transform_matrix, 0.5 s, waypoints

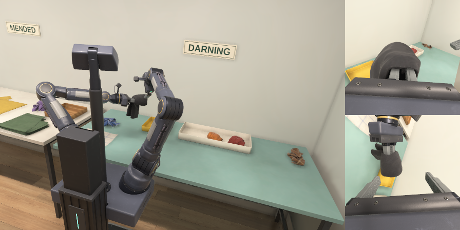R 424 -32 469, 63 54 -56, 43 36 83, 110. L 472 27 358, 64 -75 -17, -76 -65 5, 12. Base. Camera -791 -537 861, 89 23 -40, 28 -96 8
right matrix: -0.649 0.433 0.625 0.424 0.761 0.363 0.538 -0.032 0.006 0.825 -0.565 0.469; gripper: 0.110
left matrix: 0.146 -0.758 0.635 0.472 -0.093 -0.650 -0.754 0.027 0.985 0.051 -0.166 0.358; gripper: 0.012
base: 0.000 0.000 0.000

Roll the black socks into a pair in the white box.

right matrix: -0.649 0.433 0.626 0.424 0.761 0.363 0.538 -0.032 0.006 0.825 -0.565 0.469
left matrix: 0.112 -0.760 0.640 0.472 -0.127 -0.649 -0.750 0.027 0.985 0.003 -0.170 0.358
